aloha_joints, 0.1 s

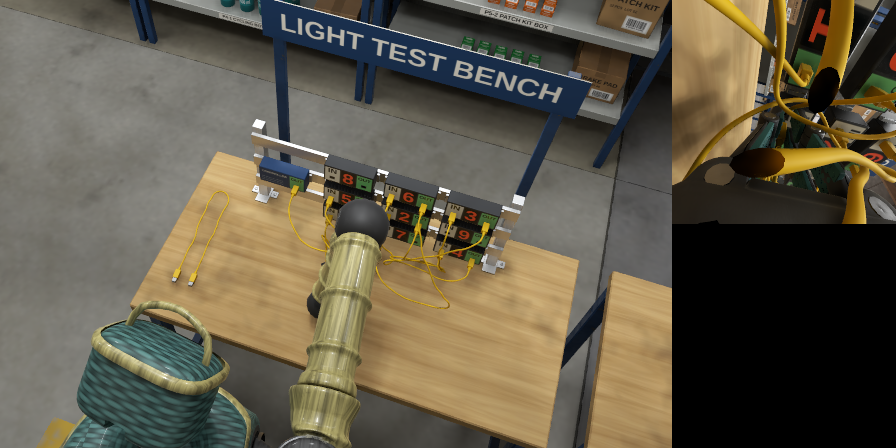R joints 96 6 10 97 25 95 82, 825 -303 904, 86 -50 1, -1 0 100, 12. Torso joints 813. Base. Camera -191 -264 2591, 54 4 -84, 11 -99 3
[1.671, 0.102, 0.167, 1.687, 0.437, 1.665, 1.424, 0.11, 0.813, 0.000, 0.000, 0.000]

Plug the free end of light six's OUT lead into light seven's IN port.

[1.668, 0.103, 0.180, 1.670, 0.465, 1.671, 1.411, 0.00, 0.813, 0.000, 0.000, 0.000]
